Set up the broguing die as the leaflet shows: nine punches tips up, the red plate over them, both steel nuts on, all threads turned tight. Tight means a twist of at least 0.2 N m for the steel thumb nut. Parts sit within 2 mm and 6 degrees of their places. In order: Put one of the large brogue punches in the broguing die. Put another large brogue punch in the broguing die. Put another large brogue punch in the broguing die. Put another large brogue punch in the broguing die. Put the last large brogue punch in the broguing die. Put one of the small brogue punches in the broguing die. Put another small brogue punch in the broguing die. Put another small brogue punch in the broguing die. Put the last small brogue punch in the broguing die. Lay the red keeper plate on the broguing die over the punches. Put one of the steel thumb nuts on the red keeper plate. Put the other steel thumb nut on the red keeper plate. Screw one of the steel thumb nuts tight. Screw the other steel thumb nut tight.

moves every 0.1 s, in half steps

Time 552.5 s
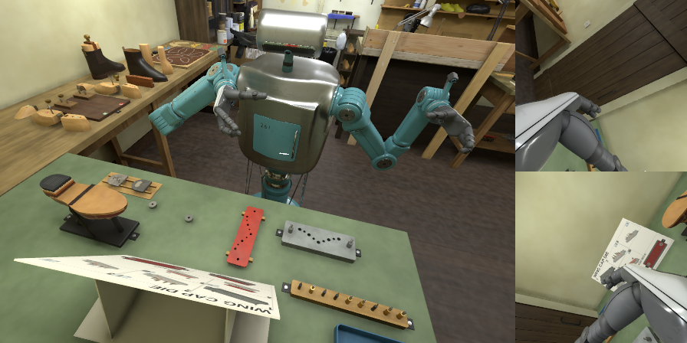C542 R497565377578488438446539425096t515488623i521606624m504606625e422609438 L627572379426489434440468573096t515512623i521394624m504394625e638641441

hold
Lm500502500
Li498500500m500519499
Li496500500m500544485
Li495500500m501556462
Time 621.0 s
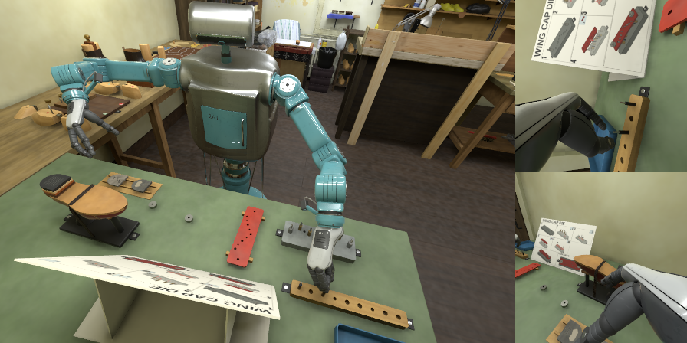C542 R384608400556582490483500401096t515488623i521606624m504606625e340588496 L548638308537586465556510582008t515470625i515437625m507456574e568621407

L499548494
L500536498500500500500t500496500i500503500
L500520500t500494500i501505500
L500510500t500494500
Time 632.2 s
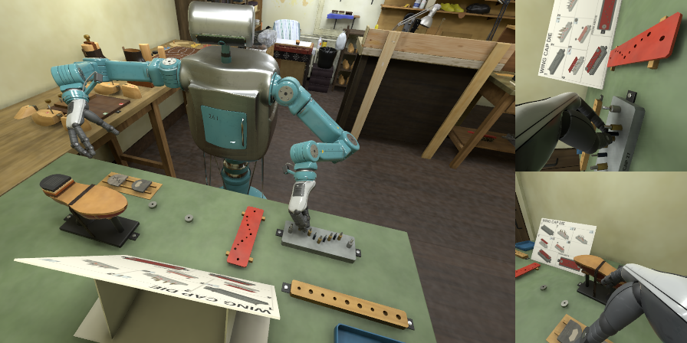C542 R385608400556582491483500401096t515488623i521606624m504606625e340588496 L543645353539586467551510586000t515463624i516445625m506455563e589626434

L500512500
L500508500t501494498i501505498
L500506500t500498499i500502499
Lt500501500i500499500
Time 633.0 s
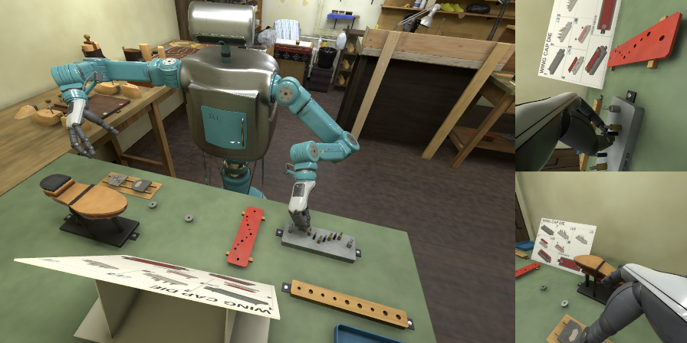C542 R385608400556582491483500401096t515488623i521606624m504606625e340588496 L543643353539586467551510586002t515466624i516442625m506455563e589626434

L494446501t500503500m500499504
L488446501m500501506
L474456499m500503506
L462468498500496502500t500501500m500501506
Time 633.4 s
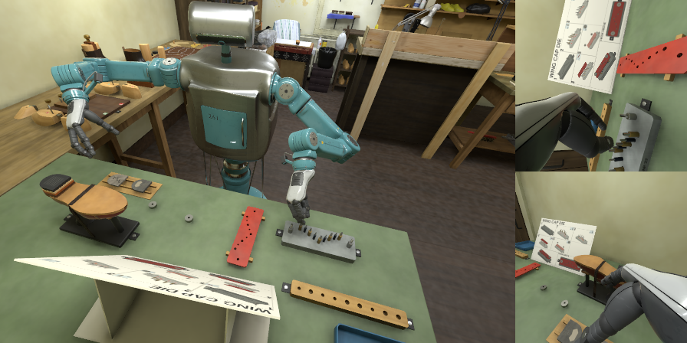C542 R385608400556582490483500401096t515488623i521606624m504606625e340588496 L539633353539586467550510586006t515468624i515437625m506457570e587624428

L466480496499486506500m500500505
L476488497497474510500
L482494496497466512500
L482496498497464512500m500500501
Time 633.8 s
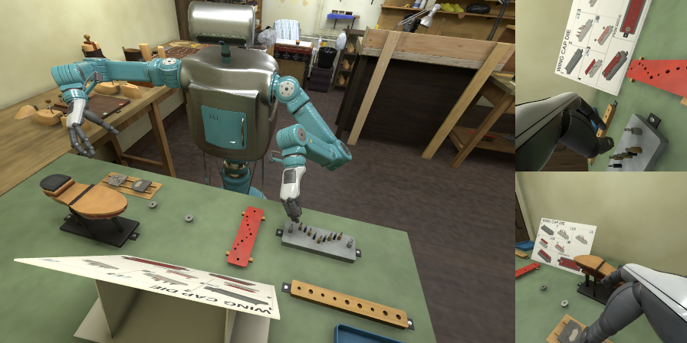C542 R385608400556582491483500401096t515488623i521606624m504606625e340588496 L534631352538588473532514594007t515469624i515437625m506456573e578627421

L482496498499464512500
L480496498499464512500
L478496496497464512500
L478496498497464512500e457500469
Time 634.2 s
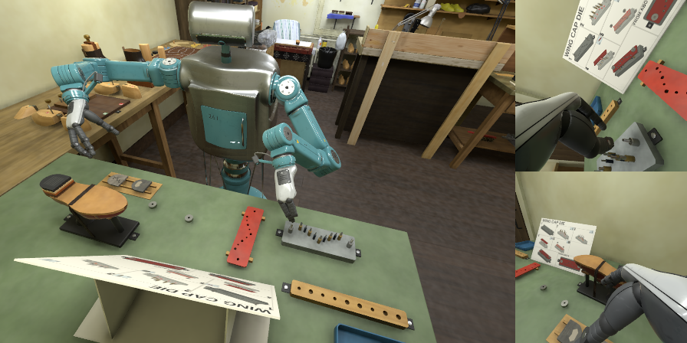C542 R385608400556582491483500401096t515488623i521606624m504606625e340588496 L530630352536591482505518598007t515469624i515437625m507456574e568630414

L476496497497468510500e492460463
L476498497497474510500e531404455
L482498498499472510500e541374454
L484500498499468512500e523372458
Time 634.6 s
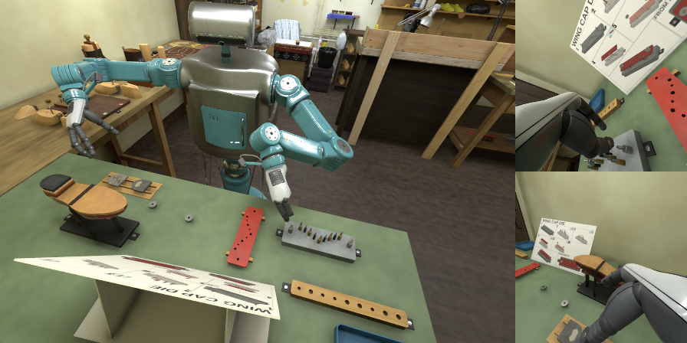C542 R385608400556582490483500401096t515488623i521606624m504606625e340588496 L525630352533593488483519597007t515469624i515437625m507456574e570614405

L480500498498464514500e498384462
L476502497498464514500e480400466
L474500497498464514500e465416468
L472500497498464514500e461432474
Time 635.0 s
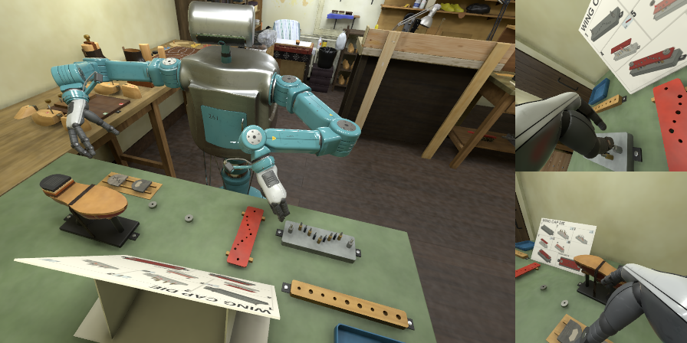C542 R385608400556582491483500401096t515488623i521606624m504606625e340588496 L520630352527596494457517588007t515469624i515437625m507456574e567593398

L470500497496462514500e456444477
L470500497496462514500e456454481
L470500499497464512500e454462483
L470500499499464512500e453468485
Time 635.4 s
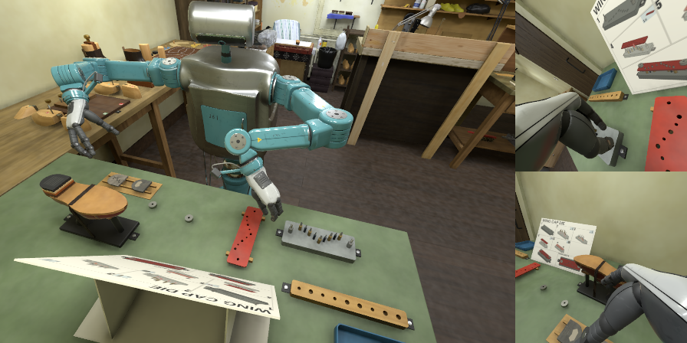C542 R385608400556582491483500401096t515488623i521606624m504606625e340587496 L513630351519598498433514573007t515469624i515437625m507456574e558583394

L470500497499464512500e453474487
L470502497496464514500e455478489
L470502499496464514500e460474494
L470502499497464512500e458472495
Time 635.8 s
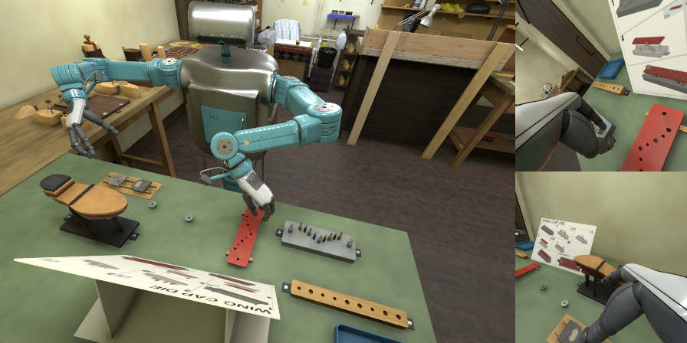C542 R385608400556582490483500401096t515488623i521606624m504606625e340588496 L507630351510600501415508552007t515469624i515437625m507456574e548578391

L470500499497466512500e456476495
L470502499499466512500e460478498
L474500499499468512500e466484498
L480500500497474508500e474492499
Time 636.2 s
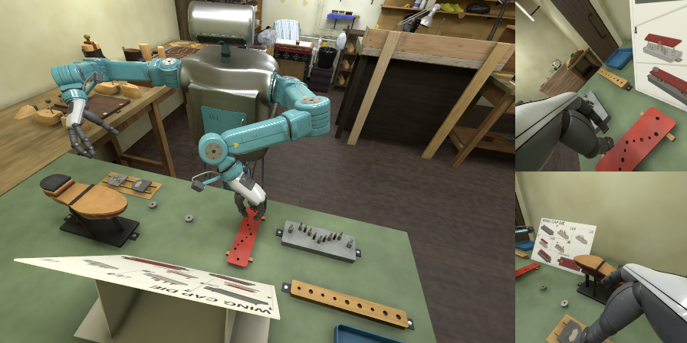C542 R384608400556582491483500401096t515488623i521606624m504606625e340588496 L501631351502600500405502530007t515469624i515437625m507456574e540573391

L488500499497484506500e486492500
L494500499
hold
L500500500500500500500
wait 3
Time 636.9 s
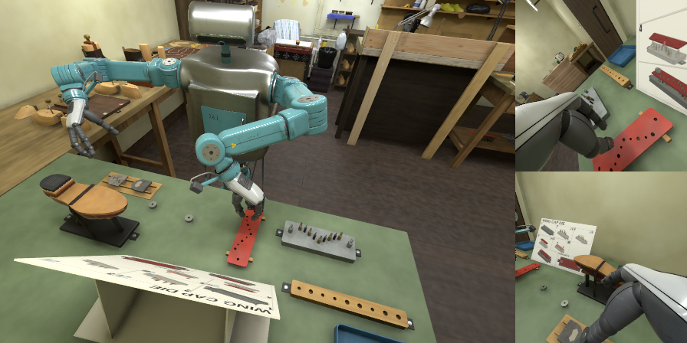C542 R385608400556582490483500401096t515488623i521606624m504606625e340588496 L499631351500600500403500526007t515469624i515437625m507456574e538572391

Li500499500
Lt500508502i500490502m499500508
Lt500522503i500476502m498494527
Lt500535501i505468501m497469546
Lt501535497i506469498m498440542
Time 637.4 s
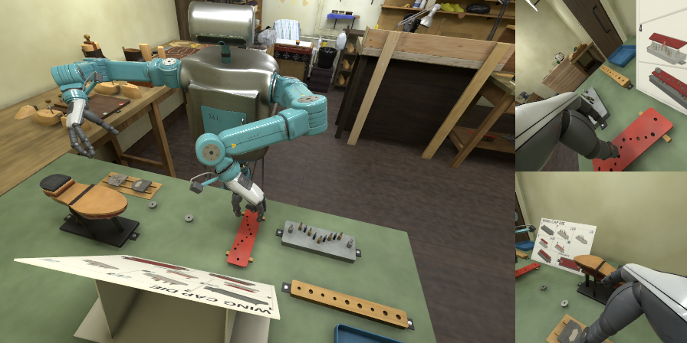C542 R385608400556582490483500401096t515488623i521606624m504606625e340588496 L499631351500600500403500526039t515488627i516416628m505451601e538572391

Lt501524496i506478496m500450524
Li505489497m503467505
Lm503486500
hold
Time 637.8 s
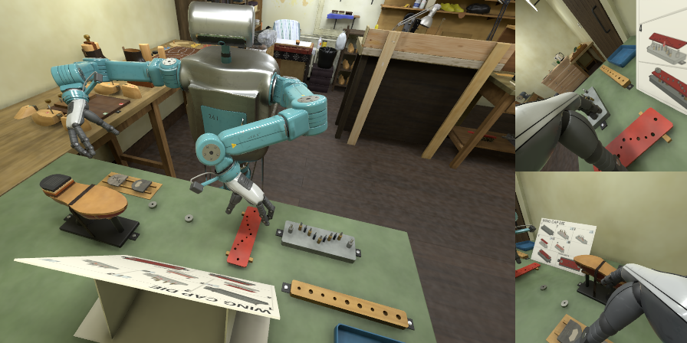C542 R385608400556582490483500401096t515488623i521606624m504606625e340588496 L499631351500600500403500526096t516511623i523397625m505398625e538572391

Lm501495500
L500508500t500496501i500504500m501506499
L500526500t500490501i500509500m500511499e494500499
L498546500t500487501i500510500m500512500e488502499
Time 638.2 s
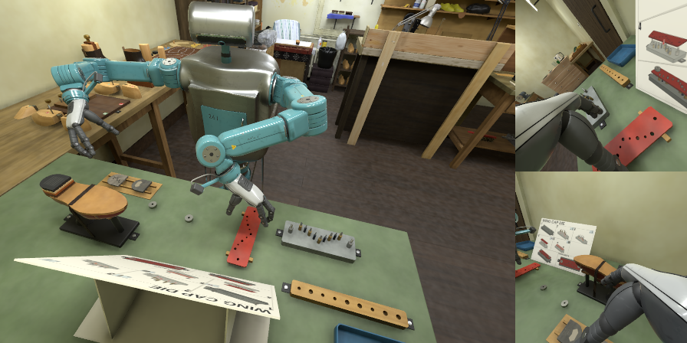C542 R385608400556582490483500401096t515488623i521606624m504606625e340588496 L500633351500600500403500526092t516508624i523401627m506400625e538573391

L498558500t499489500m500506500e482502498
L500558500t499496500i501501499m500505500e486512496
L500550500t500499500m500502500e492516497
L500542500t500492500i500504500m500505500
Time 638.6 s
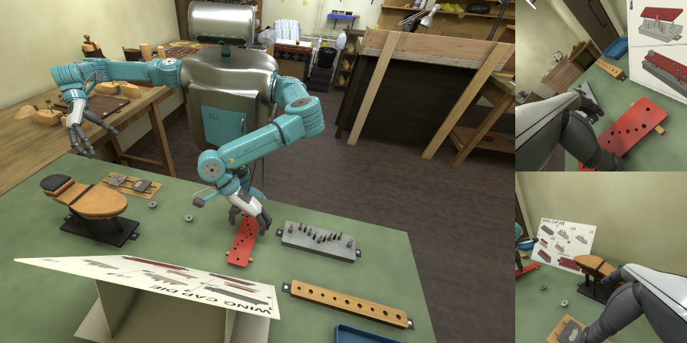C542 R385608400556582491483500401096t515488623i521606624m504606625e340588496 L499645351500600500403500526076t515499624i524407625m506408625e535575390

L500536500t500499500i500501500m500501500
L500530500t500493500i500504500m500504500
L500524500t500503500i500501500m500499500
L500514500i500501500
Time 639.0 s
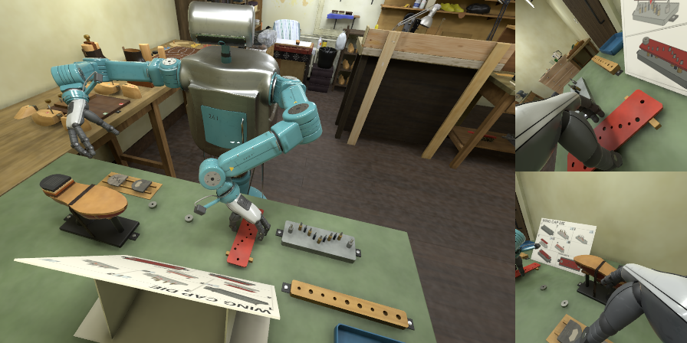C542 R385608400556582491483500401096t515488623i521606624m504606625e340588496 L499651351500600500403500526068t515493625i524411625m506411625e534578390

L500508500i500499500m500499500
hold
hold
Lt500496500i500505500m500505500
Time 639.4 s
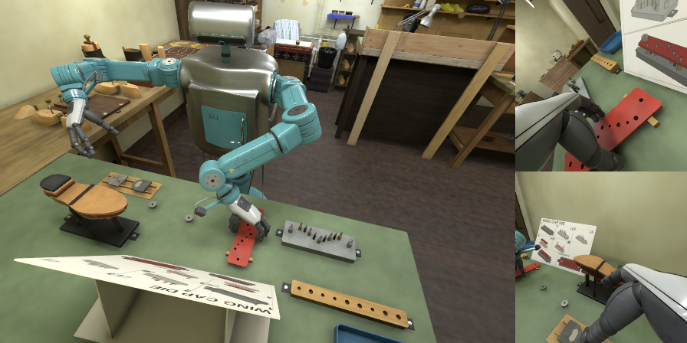C542 R385608400556582490483500401096t515488623i521606624m504606625e340588496 L499652351500600500403500526072t515497625i524410625m506410625e534579390

Lt500490500i500510500m500510500
Lt500493500i500503500m500503500
Lt500501500i500501500m500501500
Lt500498500i500503500m500504500
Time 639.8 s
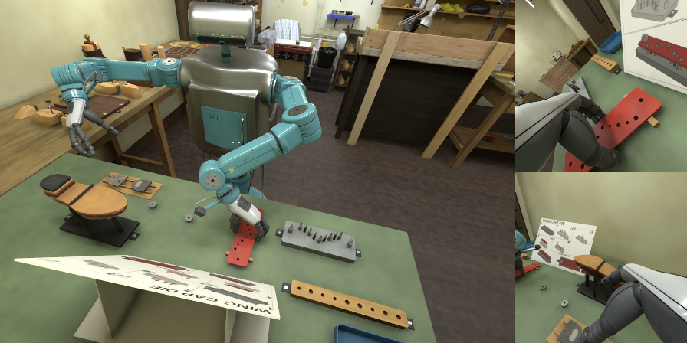C542 R385608400556582491483500401096t515488623i521606624m504606625e340588496 L499652351500600500403500526061t515491625i524415625m506415625e534579390

Lt500493500m500504500
Lt501476497i499512499m500511498
Lt502468493i499515498m500514497
Lt502477496i499511499m500511498
Li499512499m500512498
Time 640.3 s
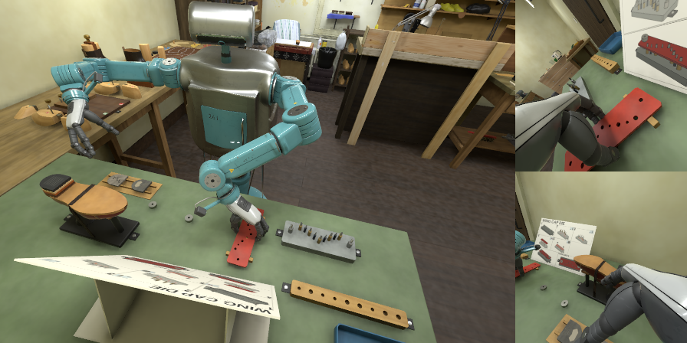C542 R385608400556582491483500401096t515488623i521606624m504606625e340588496 L499652351500600500403500526052t515486624i524419625m507419625e534579390

Lt501484498i499510499m500510499
Lt501488498i499508499m500507499
Lt500491499i499506499m499506499
L500498500t500494500i500504500m499504500
L500490500
L500478500m500504499
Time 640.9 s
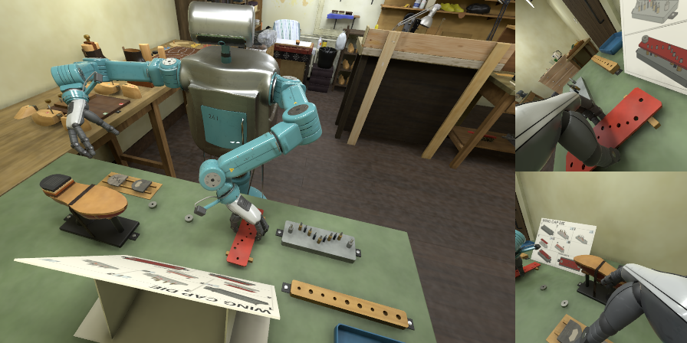C542 R385608400556582491483500401096t515488623i521606624m504606625e340588496 L499651351500600500403500526054t515488625i524419625m506419626e534578390

L500456500t501490499i500505500m500505499
L502438500t501488499i499506500m500506499
L510428499e515458508
L520430498e523456511
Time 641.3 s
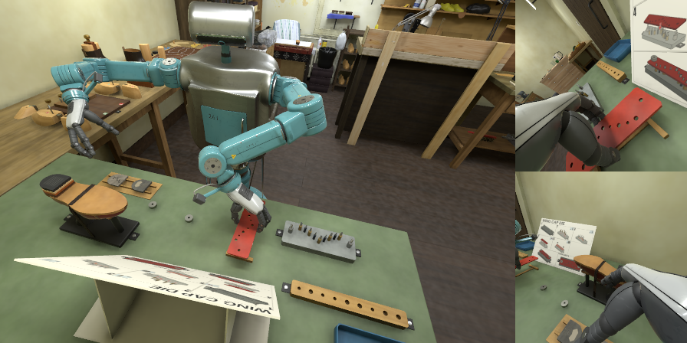C542 R384608400557582490483500401096t515488623i521606624m504606625e340588496 L501638350500600499403500526054t515488625i524419626m506419626e536572391

L526450499502512500500
L528474499502526500500
L530490497500536500500
L534496498500538500500t500490499i500505499m500505499
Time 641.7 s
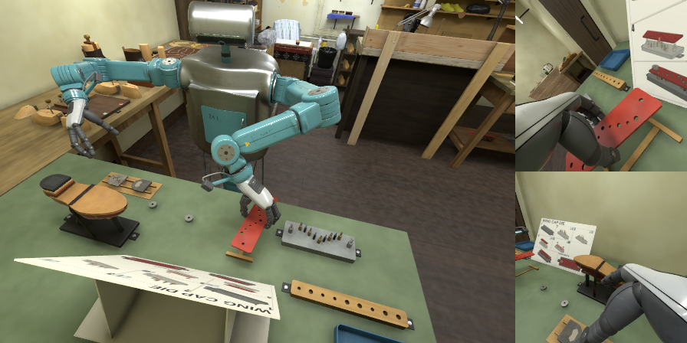C542 R385608400557582491483500401096t515488623i521606624m504606625e340588496 L507633350500600500410500544054t515488625i524419626m506419626e545567393

L538498498500538500500
L543498497500538500500
L545498497500538500500
L547498497500538500500e567494530
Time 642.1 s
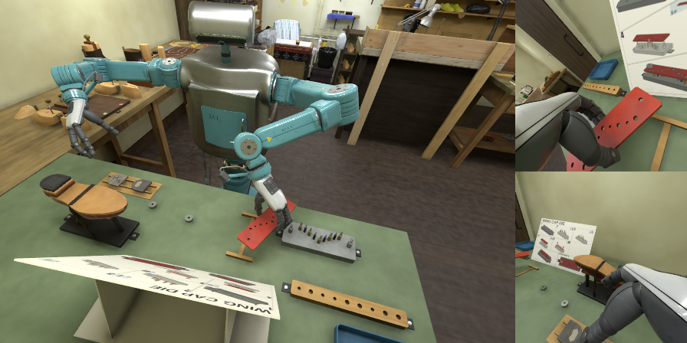C542 R385608400557582491483500401096t515488623i521606624m504606625e340588496 L516633349500600500426500567054t515488625i524419625m506419626e559567397

L547500497500538500500
L547498497500538500500
L547498497500538500500
L547500497500538500500
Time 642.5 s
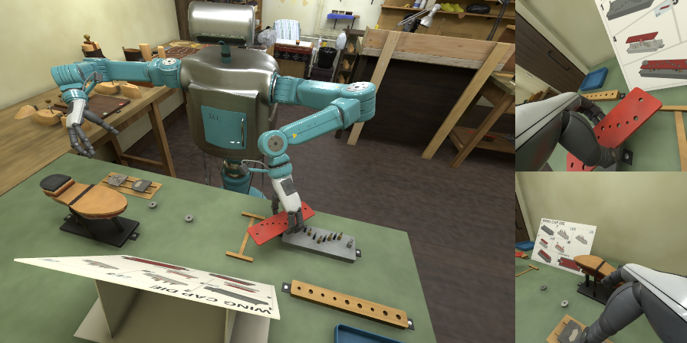C542 R385608400557582490483500401096t515488623i521606624m504606625e340588496 L526633349500600500447500585054t515488625i524419625m506419626e573567404

L545500497500538500500
L545498497498538500500t501491499i500504500m500504499
L547498497498538500500
L547500497500538500500
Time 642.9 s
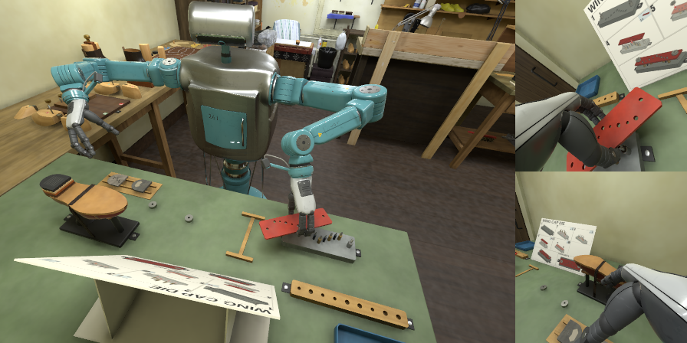C542 R385608400557582490483500401096t515488623i521606624m504606625e340588496 L535633348500600499473501596054t515488624i524419625m506419625e586572414

L547500495502538500500t500490499i499505500m500505499
L547500495502538500500
L547498497500538500500
L547500497500538500500
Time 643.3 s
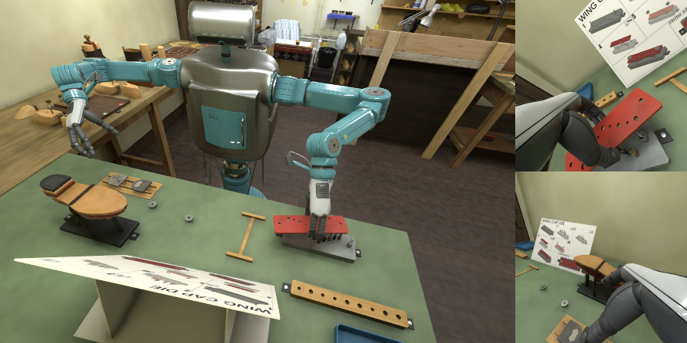C542 R385608400557582490483500401096t515488623i521606624m504606625e340588496 L545633347500600500500500600054t515488624i524419626m506419625e595578424

L545500497500538500500
L541500496500536500500
L532504498498528500500
L524510499498518500500
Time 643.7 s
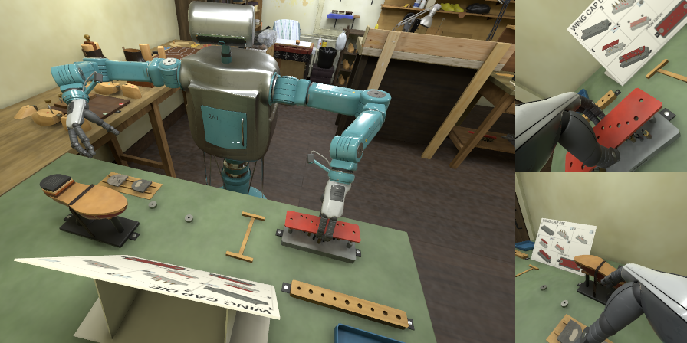C542 R385608400556582490483500401096t515488623i521606624m504606625e340588496 L553634346499600499523501597054t515488624i524419626m506419625e599582430

L514518500500510498500
L506526501
L500520500
hold
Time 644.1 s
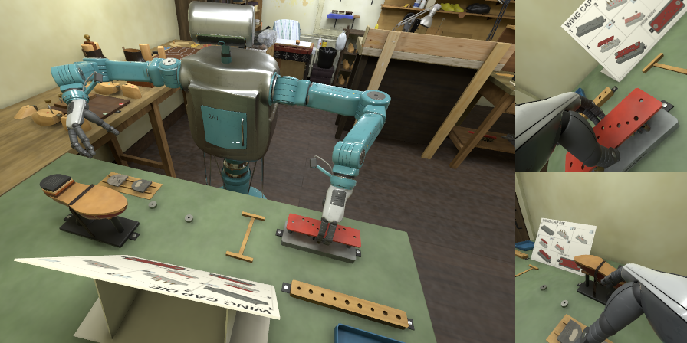C542 R385608400556582491483500401096t515488623i521606624m504606625e340588496 L554638346500600500526500597054t515488624i524419626m506419625e600583431

hold
hold
L500500500
hold
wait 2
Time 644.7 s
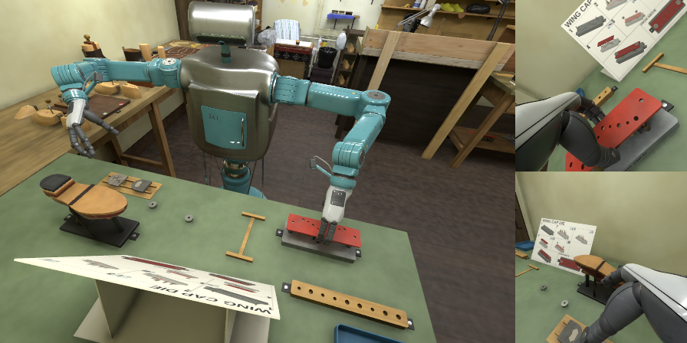C542 R385608400556582491483500401096t515488623i521606624m504606625e340588496 L554638346500600500526500597054t515488624i524419626m506419625e600583431

L498504500
L498510500
L498512500
L500510500
